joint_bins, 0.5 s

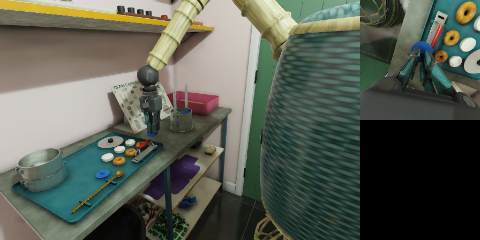R joints 141 15 23 118 -48 -39 139, 645 -132 130, 0 -4 -100, 100 3 0, 12. Torso joints 609. Base. Camera 192 504 471, 42 -83 -37, -90 -44 -3

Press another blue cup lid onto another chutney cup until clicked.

150 164 96 145 110 125 103 18 128 128 128 128
